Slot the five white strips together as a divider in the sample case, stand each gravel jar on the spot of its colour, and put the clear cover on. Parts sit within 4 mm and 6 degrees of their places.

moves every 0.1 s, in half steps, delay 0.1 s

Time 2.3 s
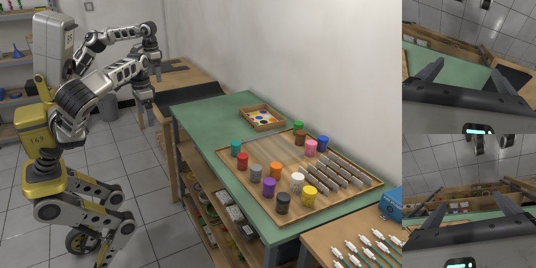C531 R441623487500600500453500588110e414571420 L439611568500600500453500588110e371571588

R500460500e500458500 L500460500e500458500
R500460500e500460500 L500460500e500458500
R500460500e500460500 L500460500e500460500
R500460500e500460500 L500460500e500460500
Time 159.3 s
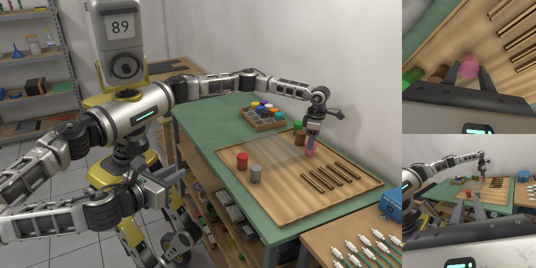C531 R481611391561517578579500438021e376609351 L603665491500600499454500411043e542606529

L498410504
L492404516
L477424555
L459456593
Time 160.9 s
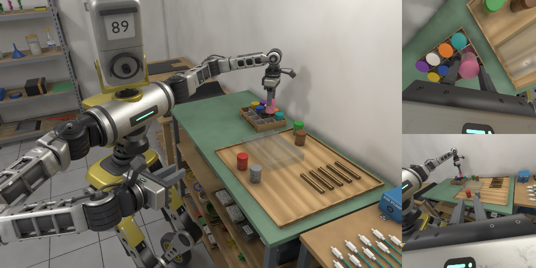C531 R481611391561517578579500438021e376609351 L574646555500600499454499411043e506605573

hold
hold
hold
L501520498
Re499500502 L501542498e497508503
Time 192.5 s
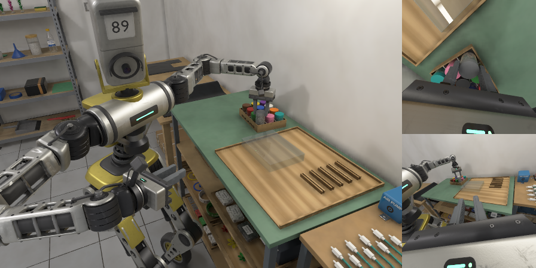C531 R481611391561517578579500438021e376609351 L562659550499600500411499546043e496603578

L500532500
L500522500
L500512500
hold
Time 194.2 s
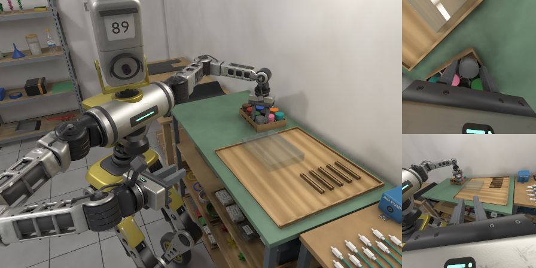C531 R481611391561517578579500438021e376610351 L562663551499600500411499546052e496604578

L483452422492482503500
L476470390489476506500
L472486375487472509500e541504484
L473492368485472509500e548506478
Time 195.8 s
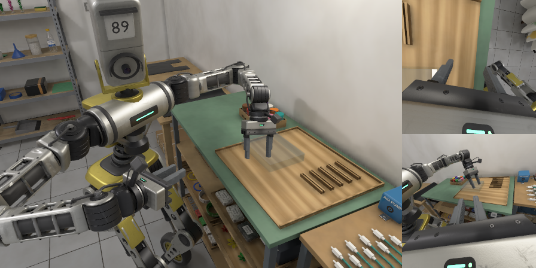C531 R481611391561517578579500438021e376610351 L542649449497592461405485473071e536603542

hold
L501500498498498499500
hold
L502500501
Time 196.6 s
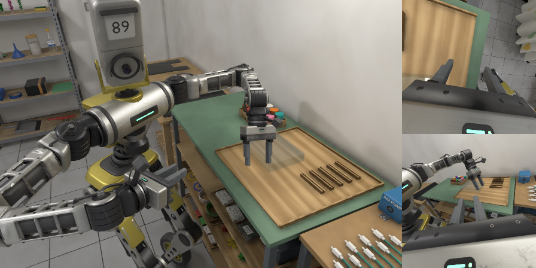C531 R482611391559517579580500440021e377610350 L541648443499591458408483466071e538604538

R502500501 B500500539
L501500503 B500500547
B500500554
B500500561
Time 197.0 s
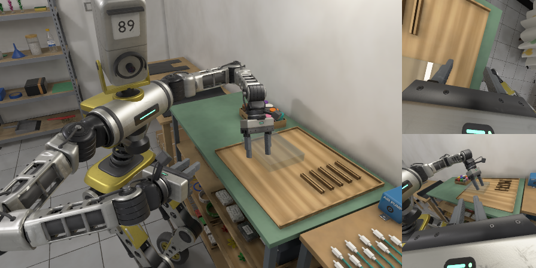C531 R491611398550517585586500449021e392610345 L543648456504591458412483456071e530604550

B500500567
B500500571
B500500575
B500500578
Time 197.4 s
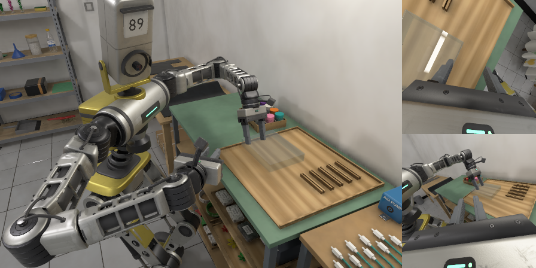C531 R504611413532517593595500467021e418610341 L544648480512591459423483439071e512604570

R501500503 L499500502 B500500580
B500500580
B500500580
B500500578
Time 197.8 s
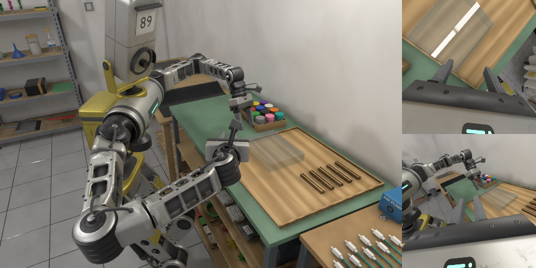C531 R516611433509517598600500491021e450610343 L539648508522591463440483422071e485604588

B500500575
B500500572
B500500567
B500500561
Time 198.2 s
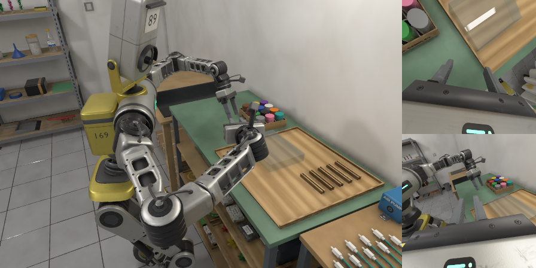C531 R522611455486517597599500514021e479610351 L527648533530590469459483410071e457604598

R499500497 L501500498 B500500554
B500500547
B500500539
B500500531
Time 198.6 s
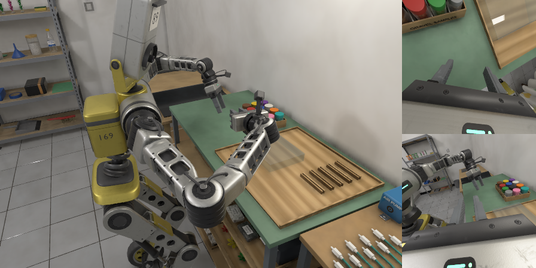C531 R524611471470517594595500531021e498610362 L515648549534590475475483405071e435604601

R501500498 B500500522
L501500498 B500500512
L503500499
hold
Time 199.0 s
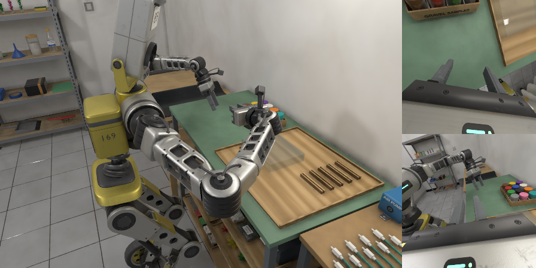C531 R523611478463517591593500537021e506610367 L510648555536590477482483403071e426604602

hold
hold
R523532502489516499540 L530502474498492495500
R547564502479534502540 L562504447497482492500
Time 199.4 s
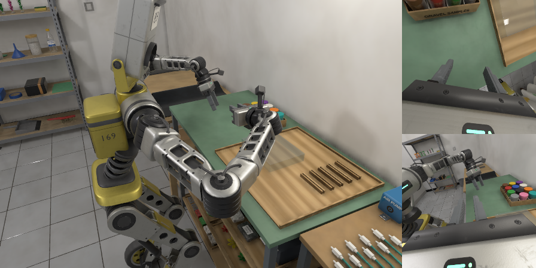C531 R524611478463517591593500537021e506610367 L510648555536591477482483403071e427604602

R566576500473544505530 L583506430496476489500
R572576500468550507500 L591506421495474487500
R573568499467552509500 L596508416494472484500
R572558496468552512500 L598508415494470484500e606508443
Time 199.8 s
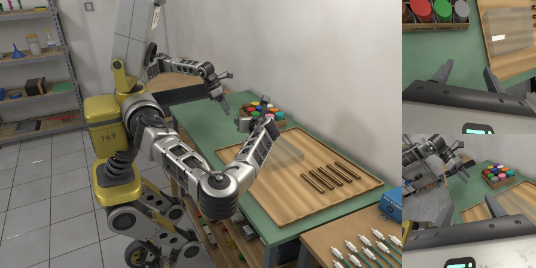C531 R536626479491535593599508507071e504609366 L526649541546587482496481402071e445605597

R572552496471554515500 L598506415494470484500e601504434
R572548496474554519500 L595508418496472485500
R573546494475554521500 L578522432497478488500
R572544491478554525500 L557536449497484492500
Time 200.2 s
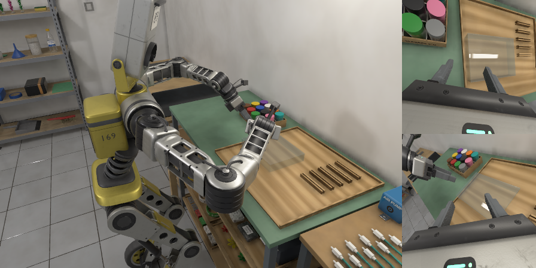C531 R552638478520555581593516466071e508608369 L548651523558580490515477404071e467607583

R570544492480554528500 L531538470498492495500
R565546493483554527500 L513532486
R552552497485546522500 L503518497
R536560503490534517500e531506543
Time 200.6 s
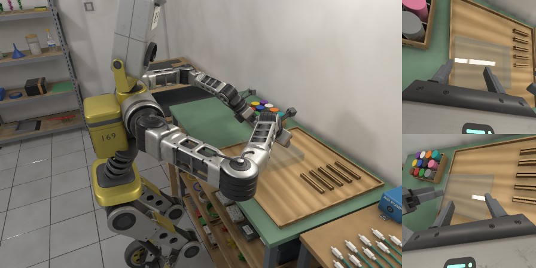C531 R567648477536572559568524430071e517608379 L556658515562578493521475406071e475612574

R517552506495518511500
R504534506
R497520503
hold
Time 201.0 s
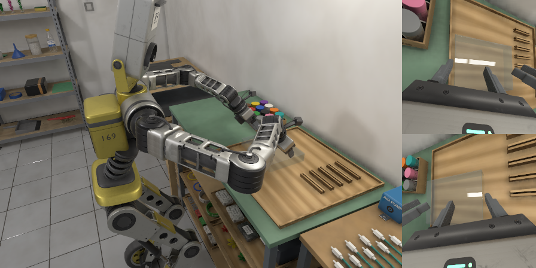C531 R572659478538578550554525419071e522610385 L556659515562578493521475405071e475613574

hold
hold
hold
R498520504 L499522497
R497538507 L500542496
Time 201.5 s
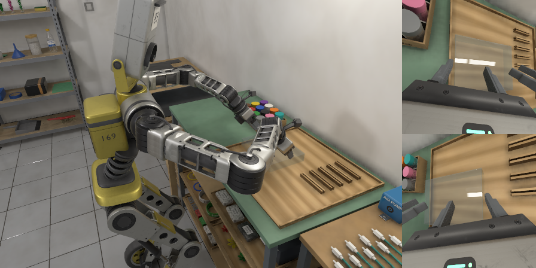C531 R572659478538578550554525420071e521610385 L556659515562578493521475405071e475613574

R498538510 L503540493
R497524512 L504526491
R494512513 L505512489
R494504513 L506504487
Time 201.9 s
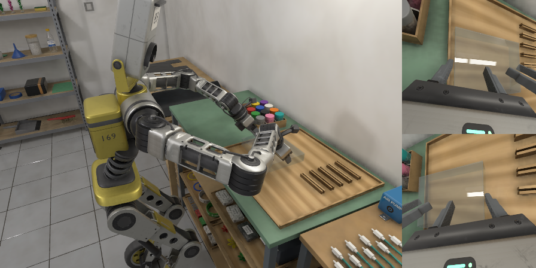C531 R571667480538578550554525419071e522613387 L556667514562578493521475405071e475617573

hold
hold
hold
R492476512 L501476487
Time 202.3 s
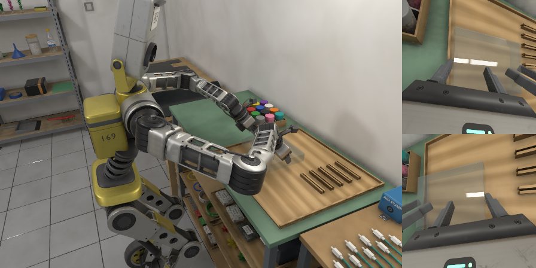C531 R571667480539578548553524419072e523614387 L557667514562578495522476405072e476617571

R493448515 L504448486e504472502
R495420515 L503420488e505454503
R492410523 L502408496
R493424549504498502500 L503422526
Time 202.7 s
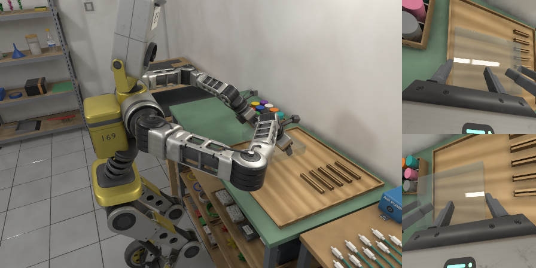C531 R571655481540578548553523418073e523610387 L557656514562578495523476405073e477612572

R495446582 L507446556496506498500
R497470602504498502500e537482581 L510472578496508498500
R496486608504500502500 L512486585495508497500
R495494612504500502500 L510494588495508497500
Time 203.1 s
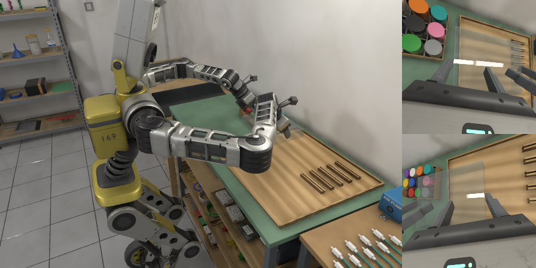C531 R572646496540579547551523417073e529606398 L558646529562579494521477405073e471606579

R495496612504500500500 L510496588496508498500
R495496612506500501500 L510496588e464496530
R495496610506500501500 L509496586496506498500
R495496610504500500500 L511496586496508498500
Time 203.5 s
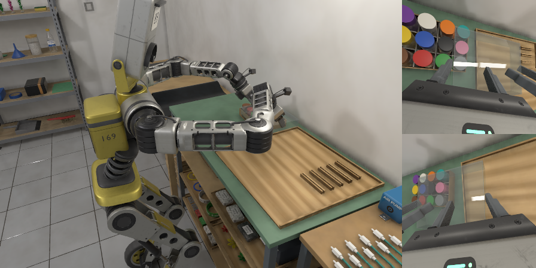C531 R572646517541579546549524416073e533605419 L560646551561579492519476405073e462607587

R495498612504500500500 L510496588496508498500
R495496612504500500500 L510496588497508497500
R495494610504500500500 L511496586
R494496608504500500500 L512500585496506498500
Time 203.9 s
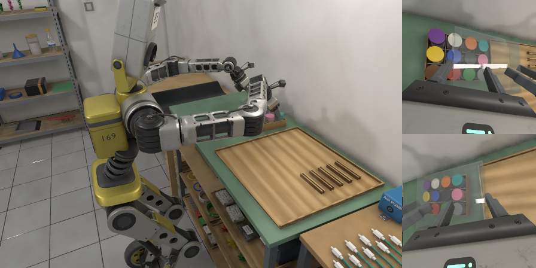C531 R573646539542579545546524415072e531605441 L561646573561579490515476404073e457608591

R495502601504500500500 L510504578496506498500
R492516574 L508518550
R491528544 L507528519
R494520523 L505518498
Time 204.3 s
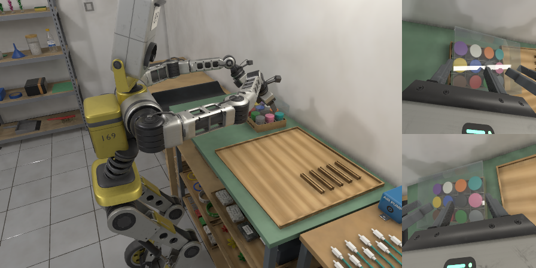C531 R573649555543579544545524414072e523606462 L562649589561579489514476404072e456610591

L505504489498504499500
hold
hold
L502498486496504498500
hold
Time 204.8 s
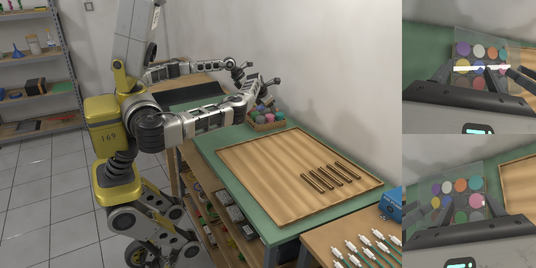C531 R573651556543578544545524414072e522607465 L562651590561579489514476404072e457611591

L505496485
R493498510504498502500 L505496485
hold
hold
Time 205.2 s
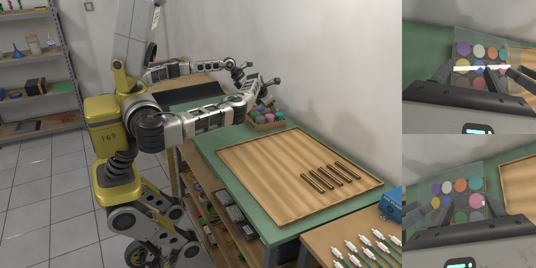C531 R573651556544578544545524414072e522607465 L562651590561579489513476404072e457611591

R491512511 L504512482
R489528510 L503528479498504499500
R489532510 L505530480
R490524513 L504524482
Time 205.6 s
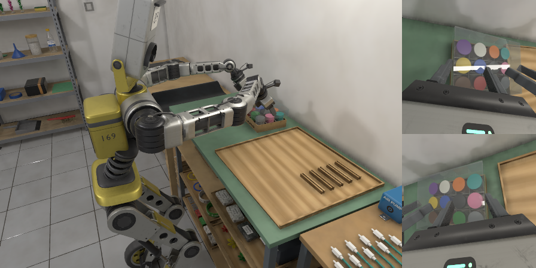C531 R573654555544579544544524413073e522609465 L562654590561579489513477404073e456612591

R490518513506496501500 L504520482
R490516513 L505516485
R490514513 L506514483
R491510514 L504512482
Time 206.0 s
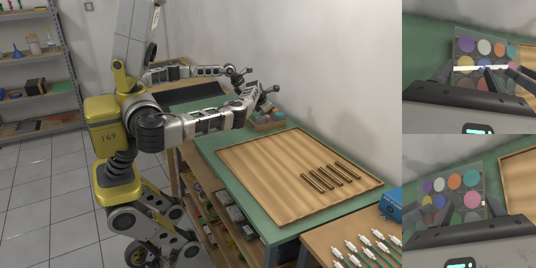C531 R573659555544578544544524414073e522612464 L562659589561579490513477404073e456614590

R491506514 L504506482
hold
L506500483
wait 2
R493500501 L502498496
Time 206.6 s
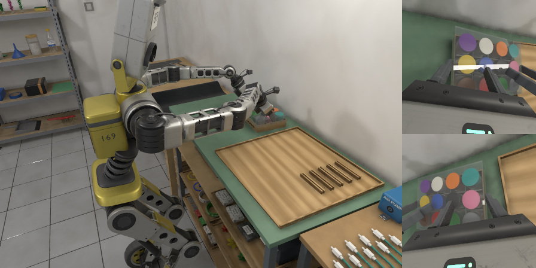C531 R573661555544578544544524414073e521613465 L562661589561579490514477404073e457615590

R496494489 L497492507
R502472481 L495472515
R507444475 L491446520
R502420461 L477420516
